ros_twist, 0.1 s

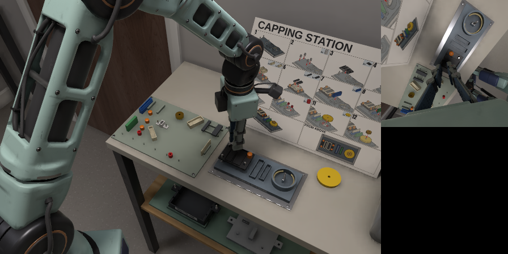R 371 -355 78, 1 0 -100, -99 -16 -1, 17. Base. Camera -205 -255 775, 67 1 -74, -5 -100 -6

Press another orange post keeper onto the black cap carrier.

twist: {linear: {x: 0.130, y: 0.203, z: -0.004}, angular: {x: 0.02, y: -0.08, z: 0.45}}
gripper: {position: 0.020}
cmd_vel: {linear: {x: 0.000, y: 0.000}, angular: {z: 0.00}}
